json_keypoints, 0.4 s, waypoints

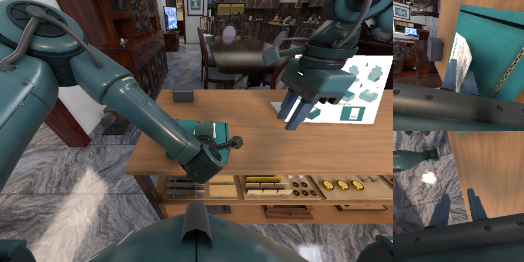R 364 -218 1034, -1 0 -100, 100 -1 -1, 32. L 454 -27 913, 91 -6 -41, -41 2 -91, 9. Base. Head 0 42. Camera 113 0 1224, 74 0 -67, 0 -100 0
{"right": {"points": [364.8, -217.8, 1154.5, 337.9, -217.7, 1034.7, 389.7, -218.1, 1034.3]}, "left": {"points": [344.9, -19.7, 962.8, 448.0, -27.0, 900.1, 460.0, -27.6, 926.6]}, "base": [0.0, 0.0, 0.000], "head": [-0.001, 0.733]}

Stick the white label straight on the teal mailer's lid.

{"right": {"points": [364.8, -217.9, 1154.2, 338.0, -217.8, 1034.4, 389.7, -218.1, 1034.0]}, "left": {"points": [364.2, -19.7, 972.3, 466.7, -27.7, 908.6, 479.2, -28.5, 935.9]}, "base": [0.0, -0.2, 0.000]}
